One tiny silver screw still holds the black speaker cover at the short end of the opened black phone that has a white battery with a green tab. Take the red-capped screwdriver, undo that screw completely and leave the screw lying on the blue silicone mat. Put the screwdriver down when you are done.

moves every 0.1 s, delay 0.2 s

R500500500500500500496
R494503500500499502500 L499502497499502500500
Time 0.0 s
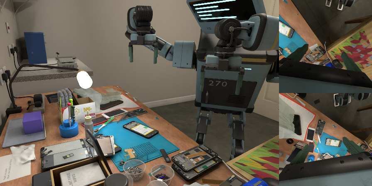C518 R506536484501600500593499464110e496501558 L573553419500600500593500464110e650509415

R484508501500499504486e498506503 L497505493496504501495
R469516503500497508500e502503509 L494510486493507502500
R455523505500495513488e500509512 L492514480490511503495
R446528507501492517500e502507513 L490516474486515503500
R442532508504489519488e503504511 L487517469483519502495
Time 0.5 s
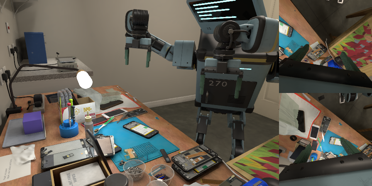C518 R496542485492600500594508467088e496502560 L571556414497600492590499456100e650510415

R445531509507488519500e501504507 L486516469482521501500
R449530509508486519489e500504504 L486515470481521500495
R455527507509485518500 L487513474481520499500
R462522504510486517491 L487510477482520499496
R468519501511486516500 L487508478482520498500
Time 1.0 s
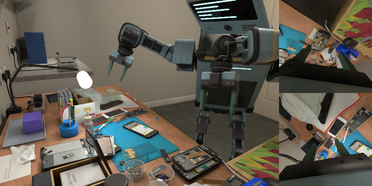C518 R467559490459591505591541492060e497506564 L564565398487592464568482429090e649513414

R473517498512485515491 L487507480482520496496
R477515496512485515500 L486505483483519496500e496499502
R480513494512485515491 L487504485483518496496
R484511492512485515500 L487502487482518495500
R486509489513484514492 L486503489481520493496
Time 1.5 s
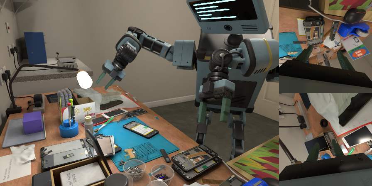C518 R451568491434574509573563526035e494506560 L556569388473578443538454420078e648514414

R489506487513485514500 L486502491481520493500
R491504486512486514497 L486501493482518493496
R495502485512486514500e494508487 L486500496482517493500e494497504
R497501483513485514500e494508486 L486500498482518492496e493496505
R499500481513486514500 L486501500481518492500e493498504
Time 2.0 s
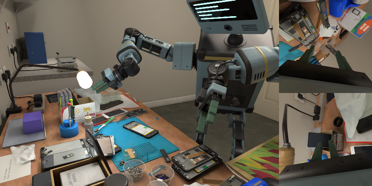C518 R445572484415553503544567560022e491509553 L548570383458559431503425434070e646515415

R501498480512487514500 L485500502481517492496
R504497480511487515500 L486501505481517492500
R506495479511486515500 L486500507480517491500
R509494478512486516500 L486501508480516491500
R511493477513487517500 L487501510481515492500e496509499
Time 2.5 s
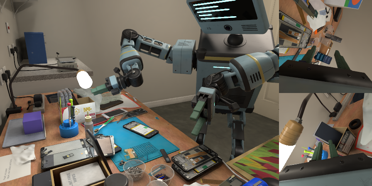C518 R445571474405529490508557582022e488511543 L540570384442540429474408470062e642513418

R513493477512487517500 L488502512481515492500e498512497
R515492477511488516500 L488502513479515491497e498513497
R516493479510489516500 L488503517479515491500e499515496
R515493479509489516500 L489502517480514493500e501513496
R513494480508490515500 L489505518479514493500e500515496
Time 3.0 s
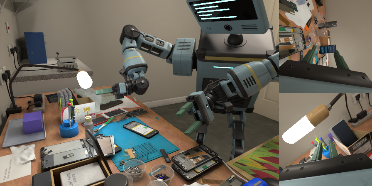C518 R451566462405504470473533591022e489506527 L533571391427524436457411517059e640518418

R510495481507492514500 L489505521478515492500
R505497482506493512500 L491505523478514492500e502516496
R501498481505494510500 L492504523478513493500e503518495
R497501482504496508500e500507488 L493507523479513494500e501515497
R493502483503496507500e496512496 L493508526478513494500e498511500
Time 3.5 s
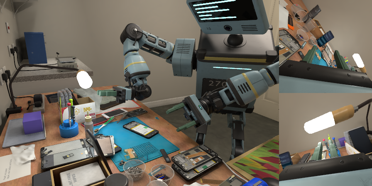C518 R456564451412485454453510588022e491505513 L528573403414511450456434561059e640525416

R489503485502497505500e496512498 L494509528477513494500e499512499
R487504486501498503500 L495510529476513494500e501516498
R487505488501499502500 L497510527478513495500e502514498
R486505490 L498508525481511496500e502514498
R487504492 L499508522483509497500e501511499
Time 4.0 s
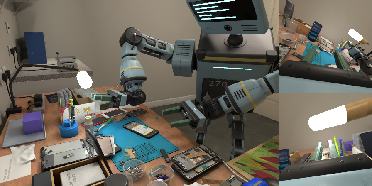C518 R451565443416479449448501585022e491509508 L526577416405503468469468589059e639533415

R490504493500500499500 L499507518486507498500e500508500
R494502495 L500505513490506498500e501509499
R496502497 L500503508494504499500e503508498
R498501499 L500501503e504505498
hold
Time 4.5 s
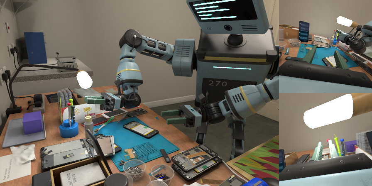C518 R445567439417479449448500585022e491512505 L525581427401500484484499599059e640538415

hold
R498500499
R488502497
R479503494
R478503492
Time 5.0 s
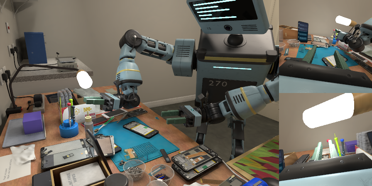C518 R444567438417479449448500585022e491512505 L525581428401500484484500599059e641539414

R482502491
R485501491
R486500491
R487500491
R488500492
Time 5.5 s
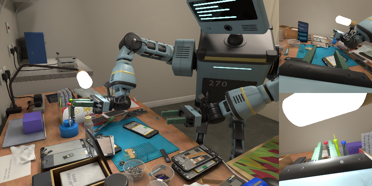C518 R433568434417479449448500585022e490515503 L525581428401500484484500599059e641539414

R492501495
hold
hold
R501501501500500500478
hold
hold
